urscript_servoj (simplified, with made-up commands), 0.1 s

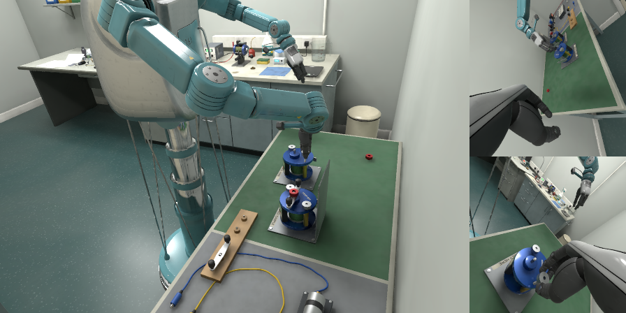R joints 56 29 -77 61 102 -54 -73, 480 -135 121, 0 0 -100, 3 100 0, 15, tips 15 28 124, 24 59 125, 6 58 125. L joints 44 67 -64 104 73 -35 -39, 459 298 210, 31 14 -94, -42 91 0, 11, tips 16 -28 124, 16 -65 125, 6 -43 74. Torso joints 492. Base. Camera 459 -999 656, -20 82 -53, 98 18 -9
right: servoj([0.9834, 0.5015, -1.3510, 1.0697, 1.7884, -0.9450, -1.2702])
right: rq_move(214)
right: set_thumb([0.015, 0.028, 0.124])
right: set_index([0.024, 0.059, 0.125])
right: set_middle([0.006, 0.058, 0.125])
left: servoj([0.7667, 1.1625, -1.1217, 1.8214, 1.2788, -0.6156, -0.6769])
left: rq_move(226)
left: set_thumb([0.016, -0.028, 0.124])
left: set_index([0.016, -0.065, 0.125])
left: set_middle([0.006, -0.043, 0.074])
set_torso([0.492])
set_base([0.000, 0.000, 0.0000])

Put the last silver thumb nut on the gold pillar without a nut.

right: servoj([0.9803, 0.4975, -1.3499, 1.0617, 1.7889, -0.9441, -1.2761])
right: rq_move(253)
right: set_thumb([0.016, 0.040, 0.121])
right: set_index([0.023, 0.052, 0.123])
right: set_middle([0.006, 0.055, 0.123])
left: set_index([0.015, -0.065, 0.125])
